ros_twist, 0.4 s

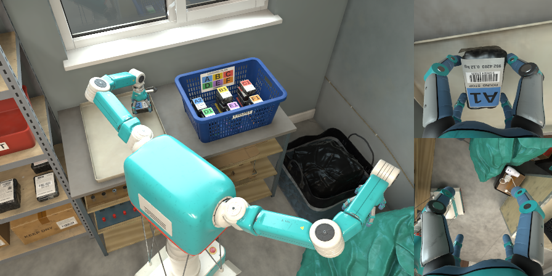R 392 -588 302, -1 1 -100, -73 -69 0, 122, tips 0 -67 123, 67 0 123, 0 68 123, -67 0 123. L 337 643 68, -1 0 -100, 19 -98 0, 99, tips 0 57 124, 53 0 124, 0 -55 123, -54 0 123. Base. Camera -495 -625 1447, 49 45 -75, 68 -74 0

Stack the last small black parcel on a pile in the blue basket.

right_twist: {linear: {x: 0.000, y: 0.000, z: 0.000}, angular: {x: 0.00, y: 0.00, z: 0.00}}
right_gripper: {position: 0.122}
right_thumb: {thumb_x: 0.000, thumb_y: 0.000, thumb_z: 0.000}
right_index: {index_x: 0.000, index_y: 0.000, index_z: 0.000}
right_middle: {middle_x: 0.000, middle_y: 0.000, middle_z: 0.000}
right_ring: {ring_x: 0.000, ring_y: 0.000, ring_z: 0.000}
left_twist: {linear: {x: 0.090, y: -0.093, z: 0.239}, angular: {x: 0.00, y: -0.02, z: -0.57}}
left_gripper: {position: 0.084}
left_thumb: {thumb_x: 0.000, thumb_y: 0.000, thumb_z: 0.000}
left_index: {index_x: -0.001, index_y: 0.003, index_z: 0.001}
left_middle: {middle_x: -0.003, middle_y: 0.000, middle_z: 0.001}
left_ring: {ring_x: 0.002, ring_y: 0.000, ring_z: 0.001}
cmd_vel: {linear: {x: 0.000, y: 0.000}, angular: {z: 0.000}}
